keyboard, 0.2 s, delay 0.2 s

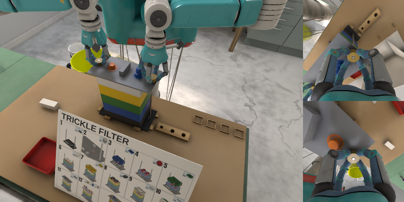R -173 414 539, 1 100 -1, -89 1 46, 24, tips 0 -18 123, 19 0 123, 0 19 123, -19 0 122. L 25 415 461, 0 100 -1, 93 0 -37, 23, tips 0 18 123, 19 0 122, 0 -18 123, -18 0 122. Base. Camera 702, 4 76 65, 100 -5 0

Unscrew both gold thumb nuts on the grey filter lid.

R> r7 w1 x1 thumb 0 -7 3 index 7 0 3 middle 0 9 4 ring -8 0 3 L> r7 e3 x1 thumb 0 9 3 index 9 0 3 middle 0 -9 4 ring -8 0 3
